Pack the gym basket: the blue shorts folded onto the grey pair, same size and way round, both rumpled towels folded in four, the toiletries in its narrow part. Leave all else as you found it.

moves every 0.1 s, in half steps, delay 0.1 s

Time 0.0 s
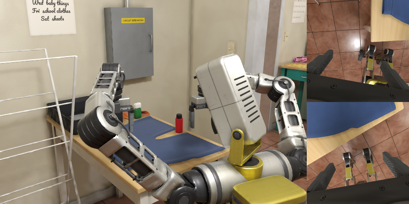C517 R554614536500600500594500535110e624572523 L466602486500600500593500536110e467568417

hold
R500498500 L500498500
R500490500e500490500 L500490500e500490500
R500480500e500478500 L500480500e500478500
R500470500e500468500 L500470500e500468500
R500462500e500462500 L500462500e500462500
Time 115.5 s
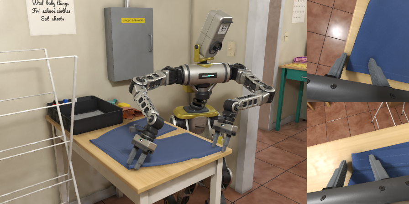C517 R476659532453581464439500580051e480589616 L579660575470592476437500577050e652606632

R499506504500500500493 L498504502500500498493
R497506506500500500486 L495504503500500498487e496494497
R495506505 L497504506e500492498
R495506505500500498493 L497504506500500500492
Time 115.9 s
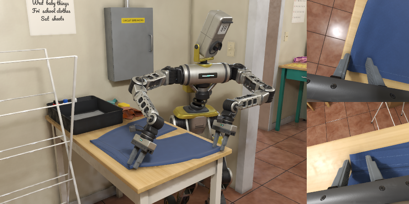C517 R476659533452580464439500580037e480589616 L578660575471593476437500577037e652606632

R495506507 L495504507
R495506505500500498493 L495504505500500500494
R495506507 L495504505
R493506507502500500494 L497504506500500498493
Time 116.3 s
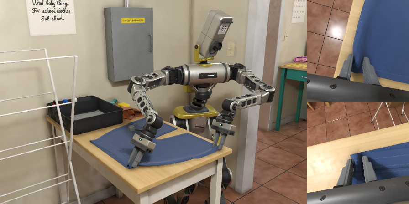C517 R475659534453581464439500579023e478589617 L577660577470592476437500577023e652605632

R493506507 L495504507
R493506507500500500493 L495504505502500498494
R493506507 L495504507
R493506505502502500495 L495506507500500500494
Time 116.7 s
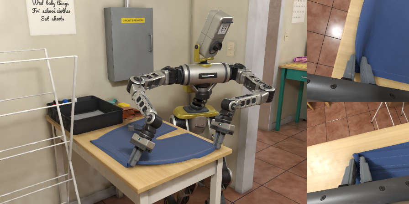C517 R475659535453580464439500579010e477589618 L577660578471593476437500577013e652605631

R493506507502502500495 L497506508500500500494
R493508507 L497506506
hold
L500506502502500498495
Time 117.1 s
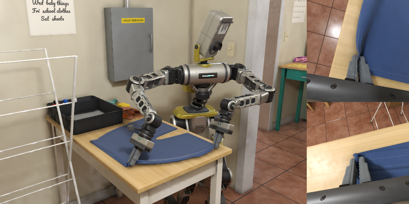C517 R474659536453580464440500580008e476589619 L576659579471592475437500577004e652605632

hold
L500506502
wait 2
R493494507 L495486507
R490480511502500498500 L492464513
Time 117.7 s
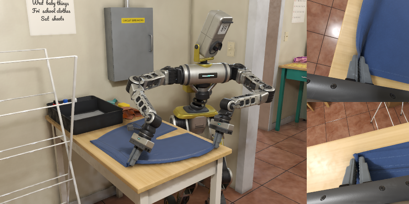C517 R474659536453580464440500580008e476589619 L576659579471593476436500577003e652605631

R490470511 L490450513
R493468509502500500500 L490450513
R493470509 L488456514
R490474513 L485460516
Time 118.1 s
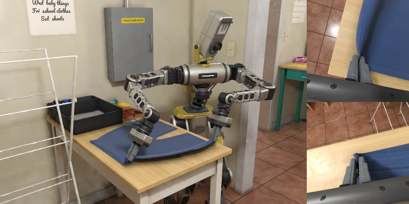C517 R472654538454581465440500580007e473587622 L574652581471593476437500577003e652601631

R488474514 L485462518
R490476515e485488516 L487462518
R490476513e488486514 L487464518
R490476513 L487464518
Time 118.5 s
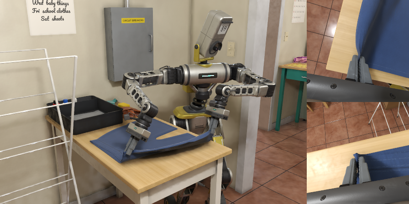C517 R470647541453581465439500580007e470584625 L570642585471593476437500577003e651597630

R490476515 L485464518
R490476515 L485464518
R485478520 L482466524e492476497
R480478525 L477470529e488476496
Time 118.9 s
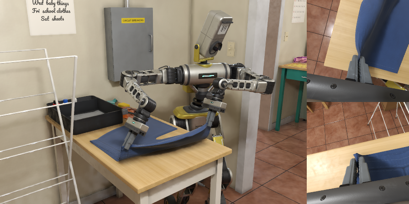C517 R468642544453581465440499580007e466583629 L567634589471593476436500577003e649593629

R477476529 L475472531
R477476529 L475474533
R477478529 L477472533
R477478531 L477472531
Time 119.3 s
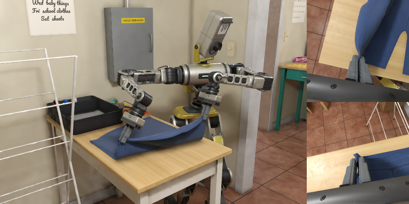C517 R463637550453581465439499580007e461582635 L562628596471593476436500577003e646589628

R479478531 L475472531
R477478529 L475474533
R475484531 L475480533
R474492534 L475486533
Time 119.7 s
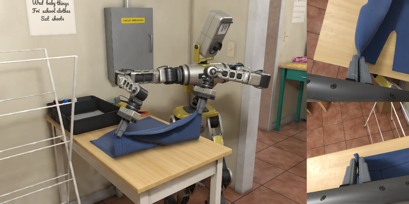C517 R458632557453581465439500580007e457584643 L557621603471593476436500577003e642585627

R474494536 L475492533502500498500
R472494536 L474492534
R472494536 L474492534502500498500
R472494536 L474492534
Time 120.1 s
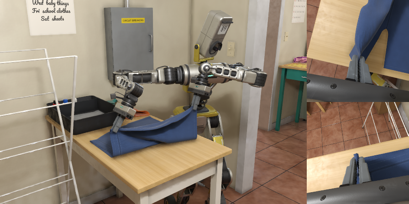C517 R453630565453581465439499580007e453586652 L551619610472593477436500577003e637583627

R472494536 L474492534502500498500
R474496534 L475492531
R484496522 L485494518500500498500
hold
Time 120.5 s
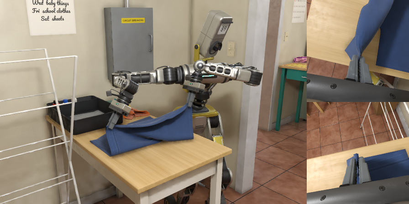C517 R447629572453581465439499580007e450589660 L545617617473594478436500577003e631581627

hold
hold
hold
hold
